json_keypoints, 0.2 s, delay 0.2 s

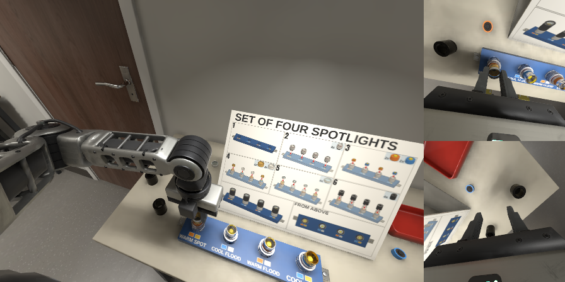R 289 -410 112, 0 0 -100, -68 -73 0, 54. L 296 109 86, 0 0 -100, -6 -100 0, 25. Base. Camera 120 23 508, 71 20 -67, 27 -96 0
{"right": {"points": [289.3, -410.0, 232.1, 314.7, -382.9, 112.1, 264.3, -437.2, 112.0]}, "left": {"points": [296.7, 108.9, 206.4, 294.9, 86.8, 86.4, 297.5, 131.5, 86.4]}, "base": [0.0, 0.0, 0.000]}

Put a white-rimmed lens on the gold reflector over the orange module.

{"right": {"points": [289.4, -410.0, 232.0, 314.7, -382.9, 112.1, 264.3, -437.2, 112.0]}, "left": {"points": [297.6, 108.8, 204.2, 295.5, 79.3, 84.2, 298.9, 138.9, 84.3]}, "base": [0.1, -0.1, 0.000]}
